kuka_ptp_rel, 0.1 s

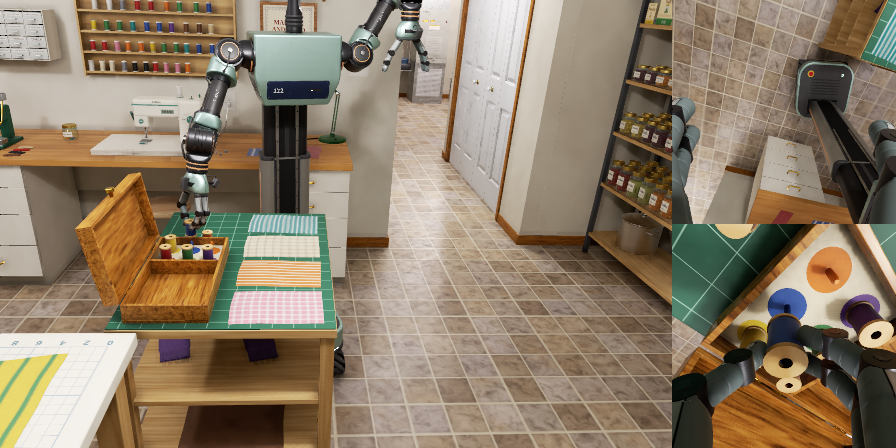R joints 26 22 83 10 -102 -41, 565 -423 972, 12 -18 -98, 82 57 -1, 20, tips 0 -20 146, 12 17 147, -12 18 147. L joints 19 147 126 -32 79 -71, 316 327 1371, 0 0 -100, 0 -100 0, 126, tips 0 75 145, 12 -74 147, -12 -74 147. Torso joints 829. Base. Camera 2010 -467 1582, -87 29 -40, 30 95 3

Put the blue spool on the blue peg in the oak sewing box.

R: PTP_REL {A1 -0.20, A2 -0.14, A3 -0.45, A4 -0.14, A5 0.64, A6 -0.02}
R: GRIP(5.3)
